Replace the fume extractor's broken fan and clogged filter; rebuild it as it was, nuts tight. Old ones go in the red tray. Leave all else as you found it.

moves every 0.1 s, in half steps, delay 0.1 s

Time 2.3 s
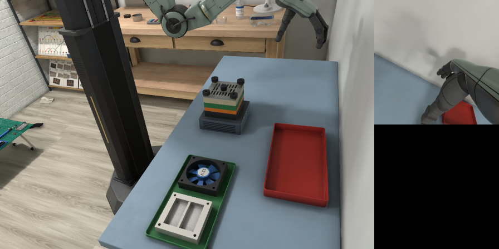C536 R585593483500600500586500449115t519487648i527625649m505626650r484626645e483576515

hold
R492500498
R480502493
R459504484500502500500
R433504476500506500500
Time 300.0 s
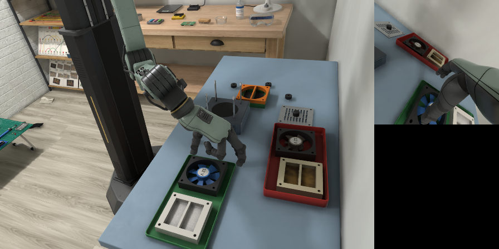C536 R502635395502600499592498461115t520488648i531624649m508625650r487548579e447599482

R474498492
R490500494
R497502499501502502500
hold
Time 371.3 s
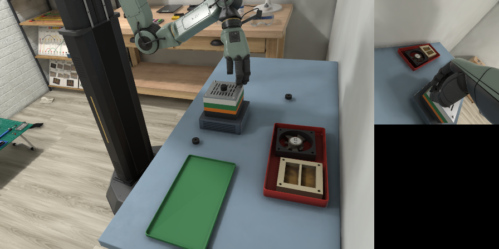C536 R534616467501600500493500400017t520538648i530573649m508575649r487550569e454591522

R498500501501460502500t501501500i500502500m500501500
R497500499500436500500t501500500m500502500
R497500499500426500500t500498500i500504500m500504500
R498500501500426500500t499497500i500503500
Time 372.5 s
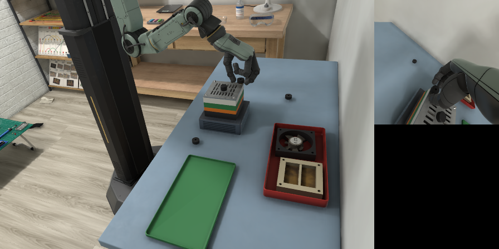C536 R533616467500600499596500473029t520532649i531580650m508580649r487548579e441593522

R502500499503424501500t500505500i500497500m501498501r500500501
R502500499503420501500i500495500m501496501
R501498497503418501500t500505500i500495500m500496500
R501498497503428501500t500501500i500499500m500499500
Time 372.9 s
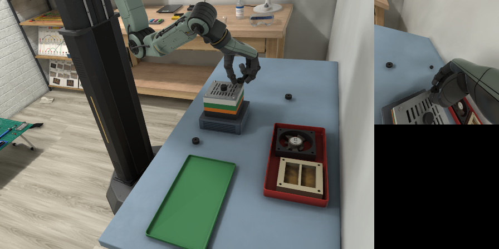C536 R533616467500600499595500532022t520536649i531577650m508577650r487548580e449591512

R501498497502448499500t500509497i500497498m500497498r500500499
R500500500500496500500t501518494i499492497m500493497r500500496
R499500503501542502500t502524491i498488496m499490495
R499498503501568502500t503527489i498486495m499489495r500500496
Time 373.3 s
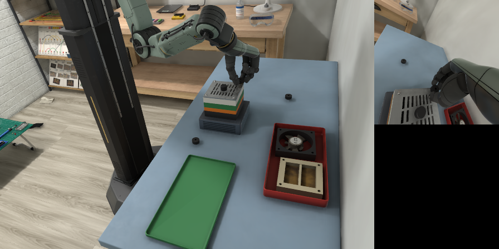C536 R533616466500600500586500550016t520539648i531576649m508574648r487548577e455588505

R501498502500582500500t504528489i498485495m499489495r500500497
R502498503500582500500t504528489i498484495m500488495r500500497
R502498503499578498500i497485495r500501497
R501498502497574499500t504526490i497487496m500490496r500501497
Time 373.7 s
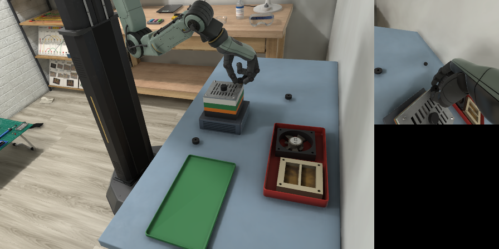C536 R533616467500600501600500494014t519540648i532574649m508573648r487549573e446592516

R501498502498570501500t503524491i497488496m499491497r500501497
R503498501500568500500t503522492i498489496m499492497r500501497
R503498501499566498500t503520493i498489497m500493497
R503498501497568499500t503519494i498490497r500501498
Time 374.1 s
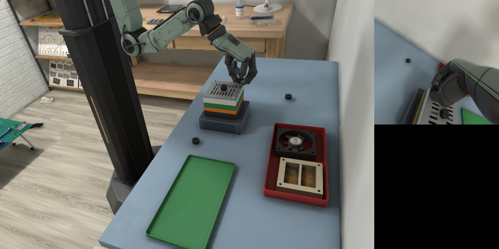C536 R533616467500600501583501445015t520540648i531574649m508573648r487550569e440593523

R503498501498568501500t502518494i498491497m500494497r500502499
R503498501498570501500t502517495m500494498
R503498501498572501500m500495498
R503498501500574500500
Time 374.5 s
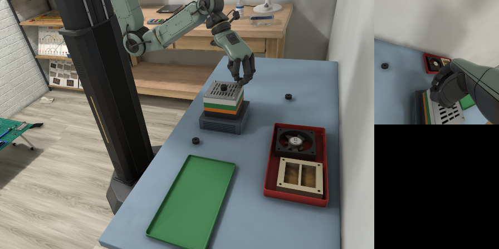C536 R533616467500600500545500411015t519539648i531575649m508573649r487552568e442593524

R502500499500574500500t502513496i499493498m500496498
R502498499498566501500t501504499i500498500m500498500
R502498499499550503500t500499500i500501500m500501500
R502498499501510502500
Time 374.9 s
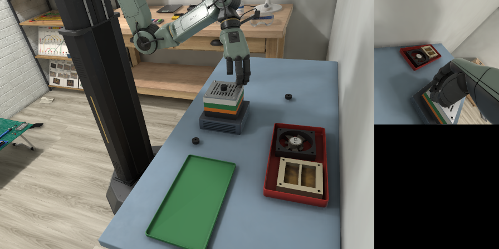C536 R533616467500600499496499400017t519538648i531575650m508574649r487552568e453591522

R502500499500468500500i500501500m500501500
R500500500500442500500t501500500i500501500m500501500
R497498499500430500500t501498500i500503500m500503500
R499500498500426500500t500497500m500504500
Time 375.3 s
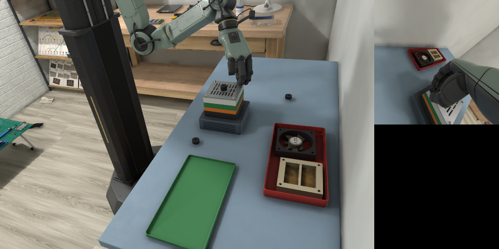C536 R533616467499600500522500403020t520537649i531577650m508575649r487552568e450592523

R500500500499428498500t500497500i500501500
R498500501501432497500m500501500
R497500499502434499500t500499500r500499502
R497500499502434499500t500499500i500501500m500501500r500497507
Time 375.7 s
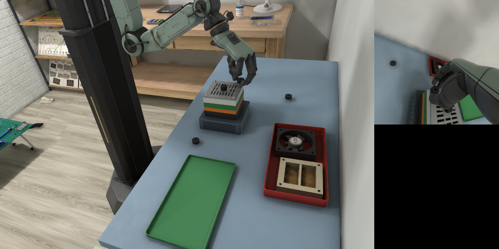C536 R533616467500600500569500428026t520534648i531578650m508579649r487552568e441593524

R500500500501434497500m500501501r500497508
R501502497500434500500t500499500r500498508
R499500498500432500500i500501500
R499500498502430499500r500500503
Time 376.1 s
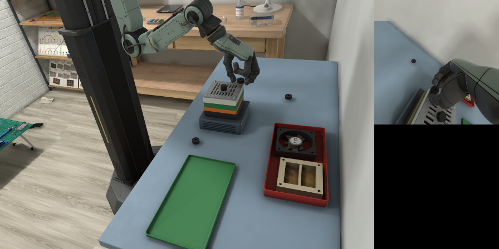C536 R533616467500600499596500471028t519533648i531579650m508580650r487549577e441593522

R499500498503426501500m500501500
R502500499501422502500r500500501
R502500499501418502500t500501500m500498500
R499500498503424501500t500504500i500496500m500495500
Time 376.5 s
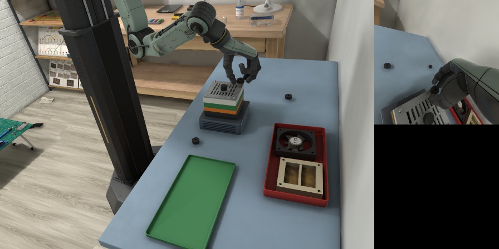C536 R533616467500600499596500528028t519533648i531580650m508580650r487549579e448591513

R499500498503438501500m500495500
R500500500501464502500t500504500i500496500m500495500
R500500500501488502500t500504500i500496500
Rt501512497i499495499m500495498r500500499
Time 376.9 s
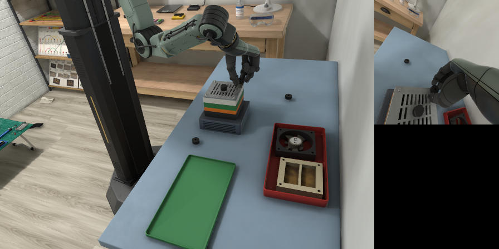C536 R534616466501600500578500562020t520536649i531576650m508574650r487549579e457587503

Rt502524492i498489497m499489495r500500496
R498500501501502502500t503525491i498488496m499488495
R499500503500522500500t503521492i498490496m499490495r500500496
R499500503500548500500t503521493i498489496m500489496r500500497
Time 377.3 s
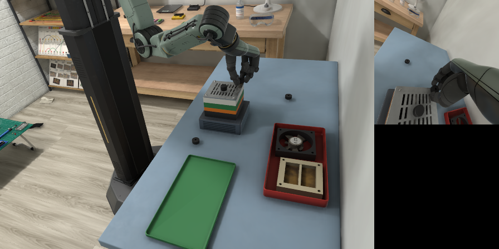C536 R533616466500600500580500560015t519539648i531575650m508573649r487549576e457587503

R499498503500568500500t503521493m500490496r500500497
R499500503498580501500r500501497
R499500503498582501500t503521493i499489497r500501497
R499498503499578498500t503519494i499490497m500491496r500501497
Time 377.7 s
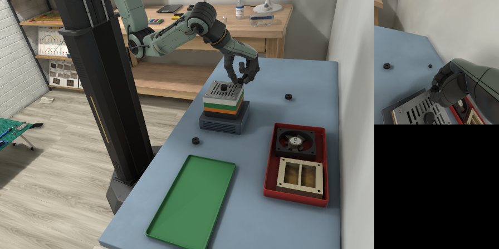C536 R533616467499600500599501511015t519539648i530575649m508572649r487549572e449591512

R499500503499574498500t502518494r500501497
R501500502499570498500t502517495i498491498m499492497
R502500503498566501500i498492498m499492497r500501498
R502500503498566501500t502516495r500501499
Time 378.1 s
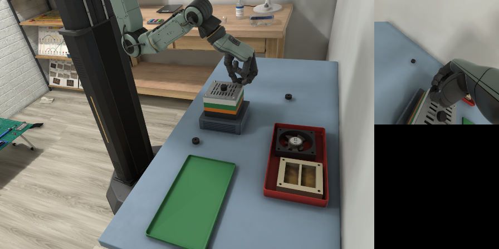C536 R533616467500600501591500458016t519539648i531574650m508572649r487550568e441593522

R501500502498568501500t503515496m500493498
R501500502500568500500t503514496
R501500502500568500500i499493497m500494497
R501500502498570501500t502513497i499493498
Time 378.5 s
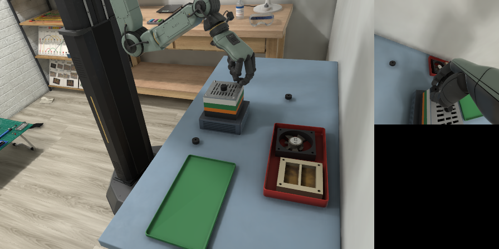C536 R533616467500600501559500419016t519538648i530575650m508572650r487551567e441593524

R503500501498574501500t502512497i499494498m500495498
R503500501498576501500t501511497
R503500501500568500500t501505498i500498499m500498499
R503500501501554502500t501500500i500501500m500500499
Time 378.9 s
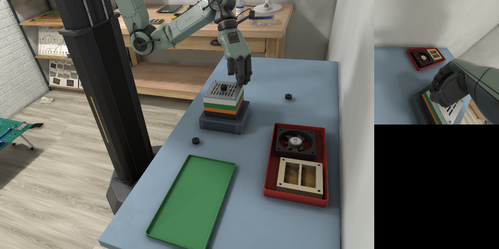C536 R533616467501600500508500400016t519538648i530575650m508573650r487551567e449592523

R502500499499518503500t501500500m500500499
R502498499499476503500t501499500i500501500m500501500
R500498500500446500500i500501500
R498500501502430499500t501498500i500502500m500502500
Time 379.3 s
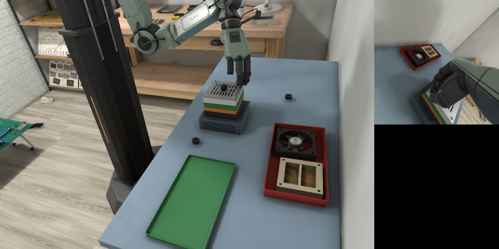C536 R534616467499600500506500400020t519536648i531576650m508574649r487551567e453591522

R498500501502426499500t500496500i500504500m500504500
R500500500499428498500t500497500i500502500m500504500
R500500500499430498500m500503500
R499500498499432498500m500502500r500498505
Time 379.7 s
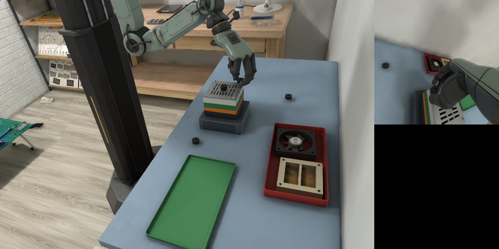C536 R533616467499600500558500418027t520533648i531579650m508578649r487551567e443593524

R499500498501434497500i500501500r500499506
R499500498502434499500t500499500r500499506
R499500498500436500500r500499506
R499500498500434500500r500499506
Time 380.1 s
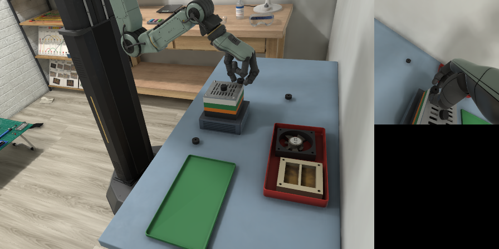C536 R533616467500600499590500457028t519533648i531580650m508580649r487550574e440593523

R500502500502430499500r500499504
R499500498502428499500t500501500i500499500m500499500r500500502
R499500498501422502500t500504500i500496500m500496500r500500501
R501500497501418502500
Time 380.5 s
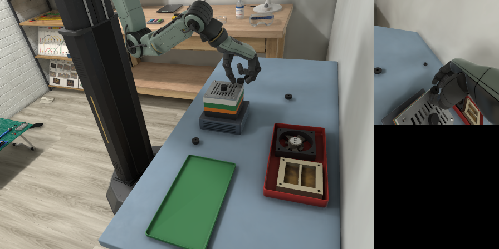C536 R533616467501600499600499510027t519533648i531579650m508579649r487549579e445592516

R501500497503424501500t500504500i500496500m500496500
R499500498503434501500t500503500i500496500m500496500
R500500500501474502500t500505499i500498500m500498500
R500500500501526502500t502520493i499491497m499492496r500500497
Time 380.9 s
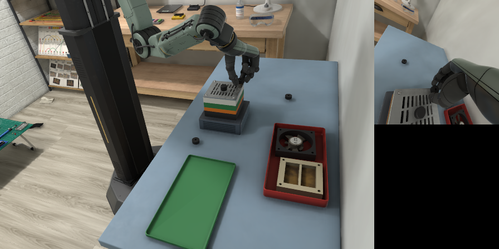C536 R533616466501600500582499558019t520536649i531575650m508574650r487549580e455588504

R499500503501560502500t503533487i498485494m499486493r500500496
R499500503501578502500t503531488
R499498503500584500500i497485495r500500497
R501498502497580499500t506528490i497487496m500487495r500500497
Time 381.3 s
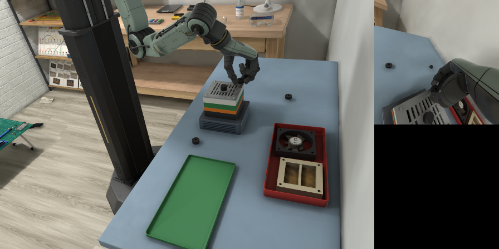C536 R533616467500600501599500515015t518539648i531573649m507573649r487549576e449591511

R501498502498574501500t506526491i497488496m500488495r500500497
R501498502500570500500t506524492i498489496m500489496r500501497
R501500502499568498500t505520493i498490497m500491496r500501497
R501500502497568499500t505518494i498492497m500492497r500501497
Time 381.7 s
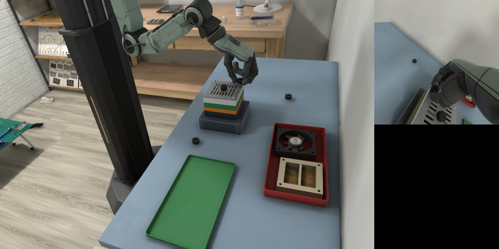C536 R533616467500600501592500460015t518539648i531573649m508574649r487549572e442593521

R503500501498568501500t505516495r500501497
R503500501498568501500t504515496i499492498m500493498
R503500501498568501500t504517495i499491497m499492497r500501498
R503500501500570500500t504518494r500501499
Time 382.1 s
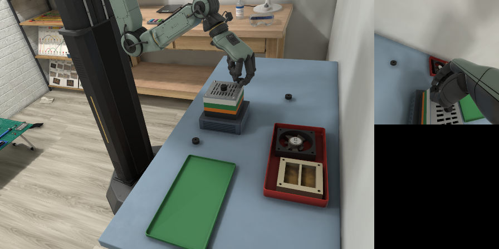C536 R533616467500600500561500420016t519538648i531574650m508574649r487551568e440593524

R503500501500574500500
R503500501499576503500t504517495i498493498m500494497
R504500500499570503500t502508498i499496499m500497499
R504498500500558500500t500499500i500499500m500500501
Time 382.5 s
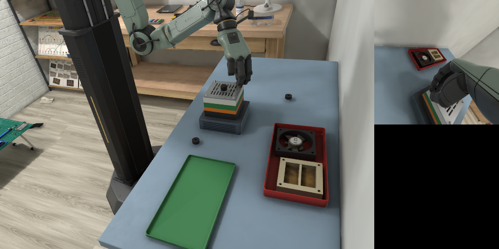C536 R533616467500600500510500400016t519538648i531574650m507573649r487551567e449592523

R502498499500526500500i501500500m500501500
R502500499499484503500t501500500i500501500
R500500500501450502500t501500500
R498500501500432500500t501499500i500502500m500501500
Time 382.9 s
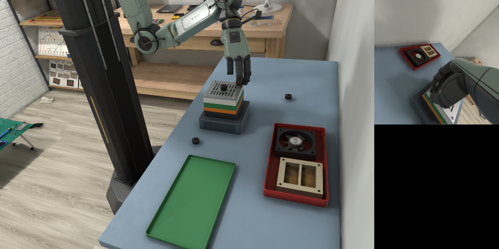C536 R534616467500600500504500400020t519536648i531575650m507575649r487551567e454591522

R497500499500426500500t500497500i500504500m500504500
R497500499500428500500
R500500500501430497500r500499502
R500500500501432497500i500501500m501502500r500498506
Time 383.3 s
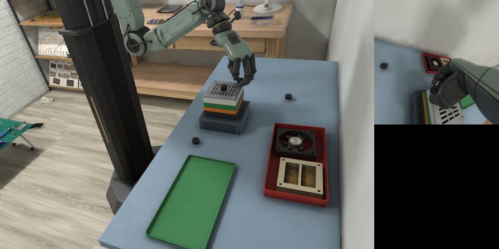C536 R533616467499600500555501417026t519533648i531579650m507578649r487551568e443593524

R497500499499434498500t500499500i500501500r500497508
R497500499499434498500r500498508
R499500498502434499500r500499506
R501500497502434499500
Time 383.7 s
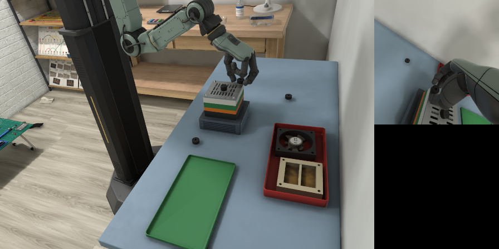C536 R533616467500600499589500455028t519532648i531580650m508580649r487548577e440593524

R501500497502430499500
R501500497500428500500
R499500498501424502500t500504500i499496500m500496500
R500500500501418502500
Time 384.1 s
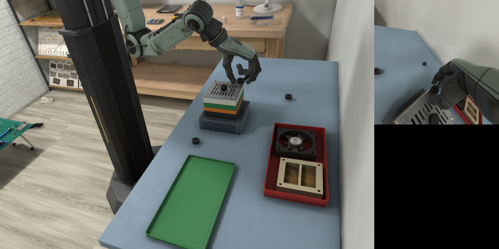C536 R533616467500600499600500507028t519532648i531580650m508580649r487548579e445592517

R500500500503422501500t500504500i500496500m500496500
R499500498503432501500t500503500i500496500m500496500
Rt500503500
R500498500501516502500t501513496i499494498m500495498r500501499
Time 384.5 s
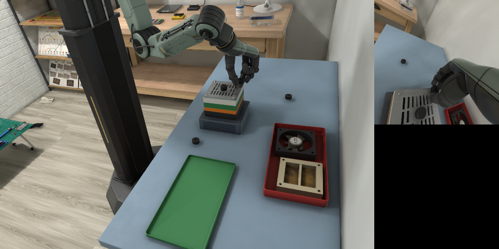C536 R533616466501600500582499557019t520537649i531575650m508575650r487548579e455588505

R499500503501554502500t503527490i498487495m499488494r500500497
R499500503500576500500t503530488i498485495m499487494r500500496
R501498502500582500500t504525490i498488495m499490495
R501498502500580500500t504524492i497487496m500489496r500500497
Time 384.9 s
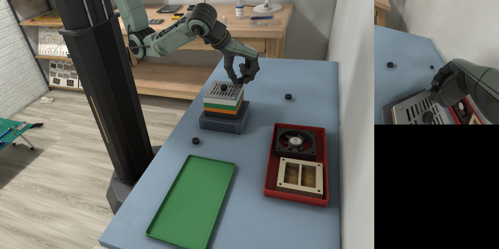C536 R533616467500600500598500518014t518540647i531573649m508573649r487548576e449591511

R501498502500576500500t504522492i497488496r500500497
R501498502497572499500t504521493i498489497m500490497r500500497
R501498502497568499500t504519494i498490497m499492497r500501497
R501498502498566501500t504516495i498491497m499493497r500501497
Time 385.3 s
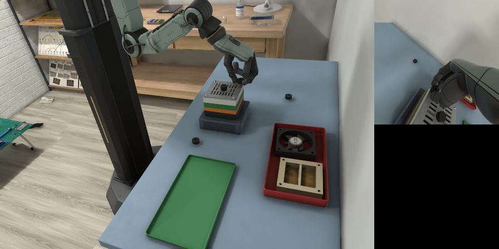C536 R533616467500600500593500463014t518539648i531573650m508573649r487548572e442593521

R503500501500566500500t503514496i499493497m500494497r500501497
R503500501500568500500t503512497i499493498m500495498r500501498
R501498502498568501500r500501498
R503498501498570501500t503514496r500502499
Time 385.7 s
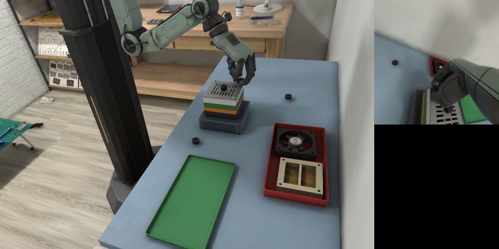C536 R533616467500600501563500422015t519539648i531573650m508573649r487550569e440593524

R503500501498572501500
R503500501498574501500t503513496
R502500499500572500500t503512497
R502498499501562502500
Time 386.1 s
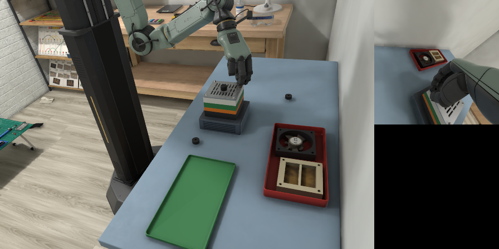C536 R533616467501600499513499401015t519539648i531573650m507573649r487552568e448592523

R502498499501544502500
R502498499501522502500t503511497i499494498m500496499
hold
hold
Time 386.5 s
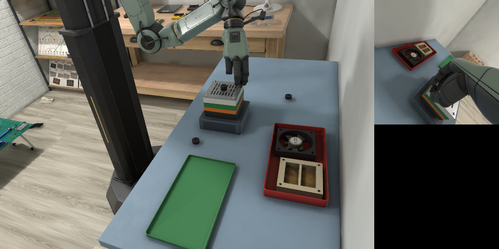C536 R534616467500600500486500401016t519538648i531573650m507573649r487552568e456590521

R500500500500478500500t502508498i499496499m500497499
R500500500500454500500t501503499i499498499m500499499
R500500500500438500500t499500500i500501500m500501500
R500500500500428500500t500499500
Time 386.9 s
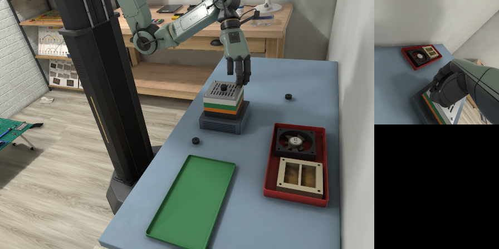C536 R534616467500600500509500400017t519538648i531574650m507573649r487552568e452591522

R500500500500426500500m500501500
R500500500499430498500t500499500i500501500m500502500
R500500500501432497500t500498500i500503500m500503500
R497500499501432497500t499495500i500505500m500506500r500499503
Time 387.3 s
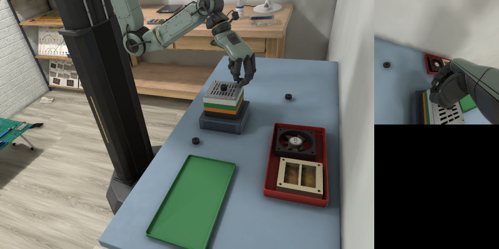C536 R534616467500600500560500420020t520536649i531575650m507576650r487552568e442593524

R497502499500434500500t500495500m501505500r500499506
R499500498500434500500t500498500m501503500r500499506
R499500498502434499500r500499506
R499502498502434499500r500498505
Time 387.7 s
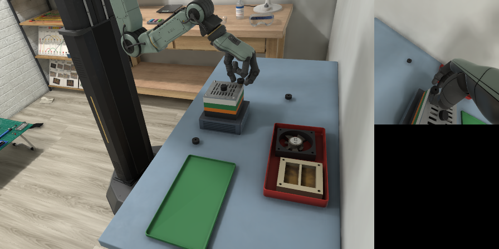C536 R534616467500600499591500460030t519531649i531580650m508581649r487550574e441593523

R499502498500430500500r500498504
R499500498500426500500t500503500i500498500m500498500r500499503
R499500498501422502500t500505500i500495500m500496500
R499500498501418502500t500505500m500496500
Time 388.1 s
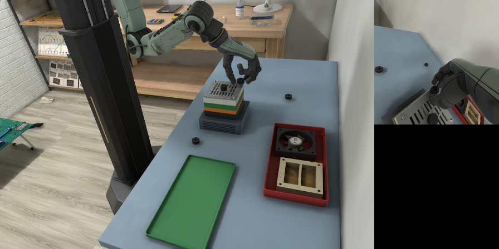C536 R533616467501600499599499513027t519533649i531579650m508579649r487548579e446592516

R499500498501424502500t500504500i500495500m500496500
R500500500504440502500i499499500m500499500
R500500500504486502500t501513496i499494498m500495498r500500498
R500500500501534502500t502525491i498488496m499490496r500500496
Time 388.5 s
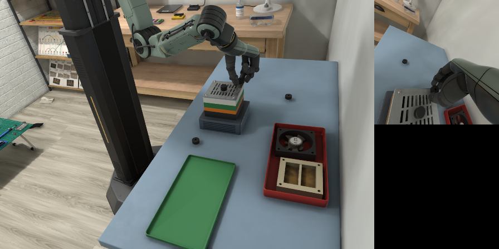C536 R534616466501600500581499558019t520536649i531575650m508576650r487548580e455588504

R499500503499566503500t502527490i498488495m499489495
R499500503500580500500t502525491i498487496r500500496
R501500502500582500500t503523492i498488496m500491496r500500497
R501500502498578501500t504522493m500491497r500500497
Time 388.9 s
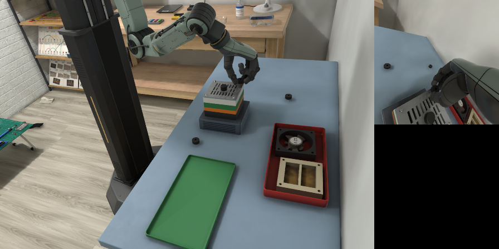C536 R533616467500600501599500512014t518540648i531573649m508573648r487548575e448591512

R501500502498574501500t504520493i498490497m500492497r500501497
R501500502499570498500t504519494i498491497m500493497r500501497
R501500502499568498500t504516495i498492498m500494498r500501497
R503500501498568501500t504515496i498493498r500501497
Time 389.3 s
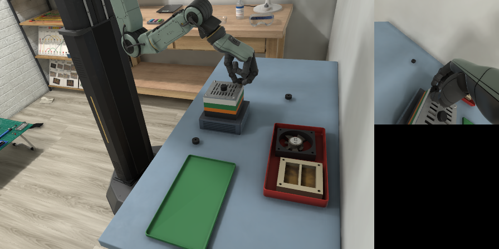C536 R533616467501600500591500458015t518539648i531573649m508574649r487549571e441593522

R503500501498566501500t504514496m500495498
R502500499498566501500t504513496i499494498r500501498
R502500499500568500500t504512496r499502499
R502500499500570500500t504512497m500496499
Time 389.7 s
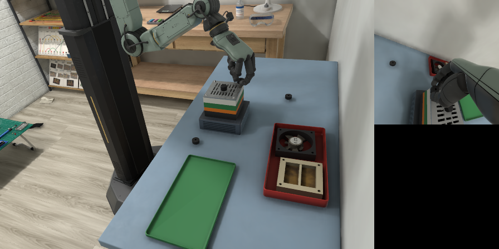C536 R533616467501600500559500419015t519539648i531573650m508574649r487551568e440593524

R503500501499574503500r500501500
R503500501499576503500
R503500501499568503500t501505498i499498499m500498499
R502500499501556502500t500500499i500501500m500500499
